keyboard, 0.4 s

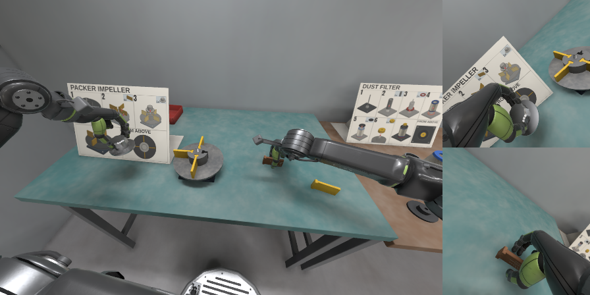R 215 453 406, 0 100 3, 25 -3 97, 36, tips 15 21 124, 24 72 125, 6 72 126, -10 40 63, -22 39 56. L -332 305 365, 0 100 0, -24 -1 -97, 39, tips 16 -20 124, 25 -72 125, 6 -74 126, -10 -43 56, -22 -42 51. Base. Head 12 43. Camera 479, 0 68 73, 100 0 0

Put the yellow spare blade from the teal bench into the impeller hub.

R> r6 x1 thumb 0 1 0 ring 0 0 2 little 1 0 2 L> x15
